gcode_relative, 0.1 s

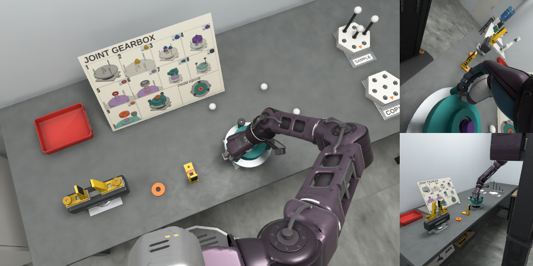R 369 -227 101, 0 0 -100, -10 99 0, 18, tips 13 22 104, 20 53 106, 5 52 105, -8 35 48, -18 34 43. Base. Camera 111 -36 1207, 31 -9 -95, -28 -96 0

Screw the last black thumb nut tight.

G91 G1 X0.0 Y0.0 Z0.0 A-0.1 B0.0 C-12.0 S3.5
M100 (thumb) 0.1 -2.1 1.1
M100 (index) 0.4 1.4 0.5
M100 (middle) 0.0 1.2 0.5
M100 (ring) 0.0 0.9 -1.2
